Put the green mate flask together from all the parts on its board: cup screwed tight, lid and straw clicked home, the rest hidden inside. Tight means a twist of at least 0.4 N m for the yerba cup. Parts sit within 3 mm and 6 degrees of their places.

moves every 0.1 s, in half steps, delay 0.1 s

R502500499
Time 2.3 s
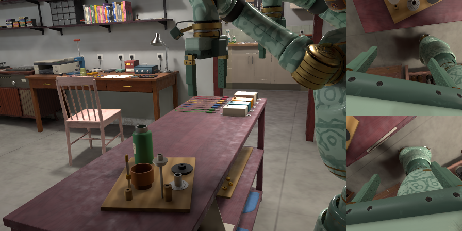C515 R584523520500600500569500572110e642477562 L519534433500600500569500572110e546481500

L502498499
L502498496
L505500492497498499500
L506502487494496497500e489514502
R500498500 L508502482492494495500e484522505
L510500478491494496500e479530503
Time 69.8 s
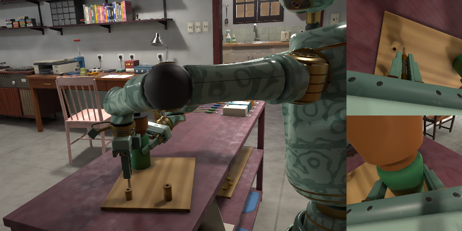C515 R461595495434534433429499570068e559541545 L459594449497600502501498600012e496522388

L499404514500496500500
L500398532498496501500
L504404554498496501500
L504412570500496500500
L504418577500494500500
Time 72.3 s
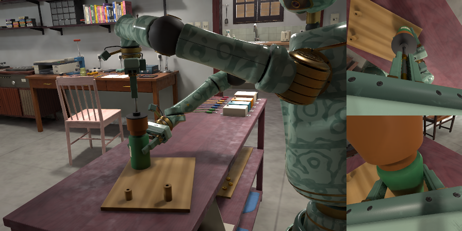C515 R461595495434534433429499570068e559541544 L463547498497600502489498599012e496500432

hold
hold
L502512499
L502528499
L500538500
L500542500
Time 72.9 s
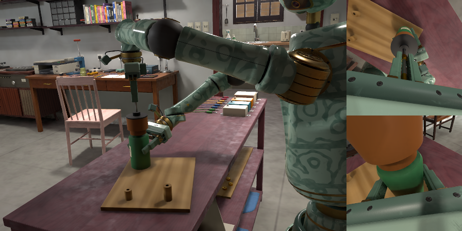C515 R461595495434534433429499570068e559541544 L463551498497600502489498599012e496501432

L502538499
L502528499
L503520501
L500514500
L502514499
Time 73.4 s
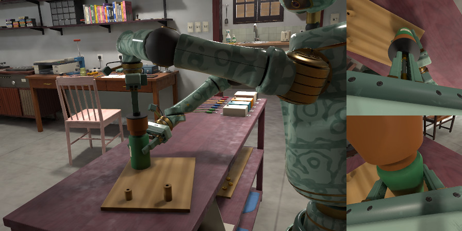C515 R461595495434534433428499570068e559541544 L463559498497600502489497599012e494506431

L502518499
L502522499
L502526499
L502528499
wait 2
L502520499
L502514499
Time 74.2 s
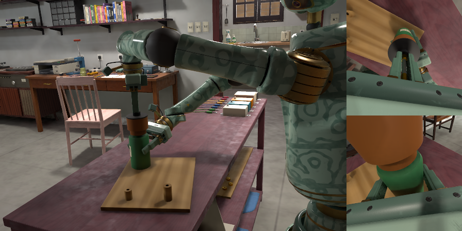C515 R461595495434534433429499570068e559541544 L463559498497600503489497599012e494506431

L503506501
L503500501
L503498501
L502496499
hold
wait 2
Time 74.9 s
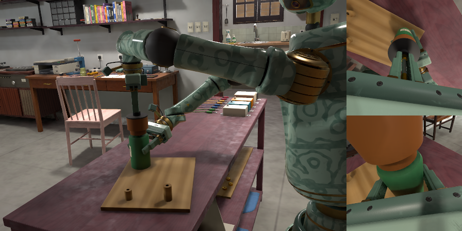C515 R461595495434534433429499570068e559541545 L463559498497600502489497599012e494506431

R500502500499500498531 L502498499500500500532
hold
L502500499
hold
R504498502 L502498499
R512494509 L500482500
